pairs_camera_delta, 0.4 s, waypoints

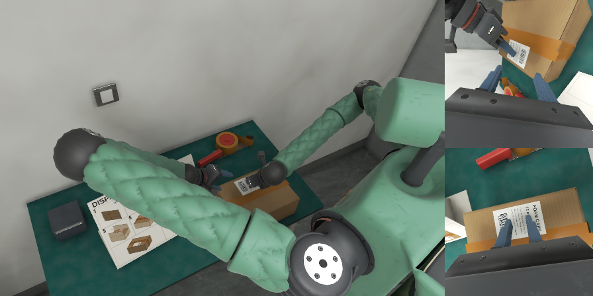R 124 133 1521, -29 20 94, 88 -34 34, 29. L 6 130 1430, 64 16 75, -60 71 36, 66. Base. Camera 1375, 5 -65 -75

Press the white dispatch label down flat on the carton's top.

R: position x=-19 y=+18 z=+7 rotation rx=+0.0 ry=+0.2 rz=+0.1 | L: position x=-13 y=-2 z=-14 rotation rx=+0.2 ry=+0.6 rz=-0.5 | base forward=+0 left=+0 turn_left=+0.0
